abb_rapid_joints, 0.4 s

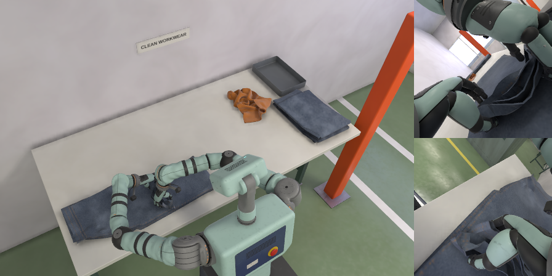R joints 96 6 -74 64 112 -89 13, 461 144 36, 0 -42 -91, 1 91 -42, 37, tips 12 15 104, 18 64 106, 3 64 105. L joints 61 48 -44 68 148 -79 -56, 574 143 36, 0 -42 -91, 0 91 -42, 37, tips 12 -15 104, 18 -64 105, 3 -64 105. Torso joints 192. Base. Camera -416 507 1554, 55 -36 -75, -52 -85 3
T_ROB_R: MoveAbsJ [96.4,6.4,-73.8,64.0,111.6,-89.3,12.8], vmax, fine, tool0;
T_ROB_R: g_MoveTo 36.8;
T_ROB_R: Set_thumb [12.3,15.0,104.4];
T_ROB_R: Set_index [17.8,64.3,105.5];
T_ROB_R: Set_middle [3.1,64.4,105.3];
T_ROB_L: MoveAbsJ [61.0,48.1,-44.1,68.3,148.4,-79.4,-56.1], vmax, fine, tool0;
T_ROB_L: g_MoveTo 36.5;
T_ROB_L: Set_thumb [12.1,-15.0,104.5];
T_ROB_L: Set_index [17.9,-64.1,105.3];
T_ROB_L: Set_middle [3.4,-64.2,105.2];
Set_torso [192.2];
Set_base [0.0,0.0,0.0];

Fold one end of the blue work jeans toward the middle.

T_ROB_R: MoveAbsJ [95.6,7.0,-73.1,65.1,110.6,-87.6,12.1], vmax, fine, tool0;
T_ROB_R: g_MoveTo 37.7;
T_ROB_R: Set_thumb [12.3,13.9,104.4];
T_ROB_R: Set_index [17.8,63.7,105.5];
T_ROB_R: Set_middle [3.1,63.8,105.2];
T_ROB_L: MoveAbsJ [61.7,48.6,-44.7,68.5,147.5,-79.6,-55.1], vmax, fine, tool0;
T_ROB_L: g_MoveTo 37.4;
T_ROB_L: Set_thumb [13.1,-14.0,104.5];
T_ROB_L: Set_index [17.9,-63.5,105.3];
T_ROB_L: Set_middle [3.4,-63.6,105.2];
